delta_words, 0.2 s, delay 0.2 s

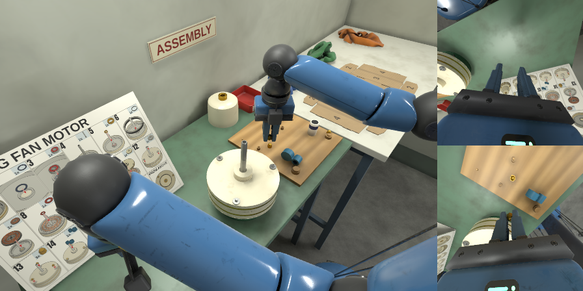R 127 493 530, 1 100 1, 100 -1 -3, 12. L -150 442 192, -4 99 14, -96 0 -27, 34. Base. Camera 618, -2 71 71, 100 3 0

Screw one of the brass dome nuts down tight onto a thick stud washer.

R left 92 up 25 near 40 tipaway 0 close 12 L right 0 B500500500
